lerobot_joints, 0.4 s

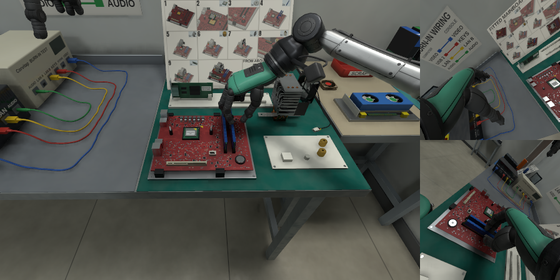R joints 95 38 -77 78 115 -70 -56, 581 -79 75, 0 8 -100, 0 100 8, 15, tips 15 32 124, 24 62 126, 6 61 126, -10 40 61, -22 40 56. L joints 109 52 -59 98 72 -98 40, 572 233 297, 0 0 -100, -100 0 0, 96, tips 15 12 123, 21 -106 124, 4 -106 125, -12 -107 122, -28 -104 102. Torso joints 160. Base. Camera 191 -2 401, 70 -2 -72, -2 -100 1
{"right_j1.pos": 94.5, "right_j2.pos": 38.2, "right_j3.pos": -77.4, "right_j4.pos": 77.8, "right_j5.pos": 115.2, "right_j6.pos": -70.1, "right_j7.pos": -55.9, "right_grip.pos": 15, "right_thumb_x.pos": 14.7, "right_thumb_y.pos": 31.9, "right_thumb_z.pos": 124.5, "right_index_x.pos": 23.5, "right_index_y.pos": 61.8, "right_index_z.pos": 125.6, "right_middle_x.pos": 5.8, "right_middle_y.pos": 61.2, "right_middle_z.pos": 125.7, "right_ring_x.pos": -10.0, "right_ring_y.pos": 40.3, "right_ring_z.pos": 60.6, "right_little_x.pos": -21.5, "right_little_y.pos": 39.6, "right_little_z.pos": 55.5, "left_j1.pos": 108.9, "left_j2.pos": 52.0, "left_j3.pos": -58.6, "left_j4.pos": 98.5, "left_j5.pos": 72.0, "left_j6.pos": -97.8, "left_j7.pos": 39.9, "left_grip.pos": 100, "left_thumb_x.pos": 15.1, "left_thumb_y.pos": 12.0, "left_thumb_z.pos": 123.1, "left_index_x.pos": 21.1, "left_index_y.pos": -105.7, "left_index_z.pos": 124.2, "left_middle_x.pos": 4.0, "left_middle_y.pos": -106.2, "left_middle_z.pos": 125.3, "left_ring_x.pos": -12.5, "left_ring_y.pos": -106.9, "left_ring_z.pos": 121.5, "left_little_x.pos": -28.1, "left_little_y.pos": -104.4, "left_little_z.pos": 102.2, "t1.pos": 160.2, "forward.pos": 0.0, "left.pos": 0.0, "turn_left.pos": 0.0}

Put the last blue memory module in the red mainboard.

{"right_j1.pos": 93.0, "right_j2.pos": 38.4, "right_j3.pos": -78.0, "right_j4.pos": 77.5, "right_j5.pos": 115.0, "right_j6.pos": -68.9, "right_j7.pos": -57.5, "right_grip.pos": 14, "right_thumb_x.pos": 14.9, "right_thumb_y.pos": 31.9, "right_thumb_z.pos": 124.5, "right_index_x.pos": 23.4, "right_index_y.pos": 61.7, "right_index_z.pos": 125.6, "right_middle_x.pos": 5.8, "right_middle_y.pos": 61.2, "right_middle_z.pos": 125.7, "right_ring_x.pos": -10.0, "right_ring_y.pos": 40.0, "right_ring_z.pos": 65.8, "right_little_x.pos": -21.6, "right_little_y.pos": 39.5, "right_little_z.pos": 58.3, "left_j1.pos": 108.7, "left_j2.pos": 52.0, "left_j3.pos": -58.7, "left_j4.pos": 98.3, "left_j5.pos": 71.9, "left_j6.pos": -97.7, "left_j7.pos": 39.9, "left_grip.pos": 100, "left_thumb_x.pos": 15.1, "left_thumb_y.pos": 12.0, "left_thumb_z.pos": 123.1, "left_index_x.pos": 21.1, "left_index_y.pos": -105.7, "left_index_z.pos": 124.2, "left_middle_x.pos": 4.0, "left_middle_y.pos": -106.2, "left_middle_z.pos": 125.3, "left_ring_x.pos": -12.5, "left_ring_y.pos": -106.9, "left_ring_z.pos": 121.5, "left_little_x.pos": -28.1, "left_little_y.pos": -104.4, "left_little_z.pos": 102.2, "t1.pos": 161.0, "forward.pos": 0.0, "left.pos": 0.0, "turn_left.pos": 0.0}
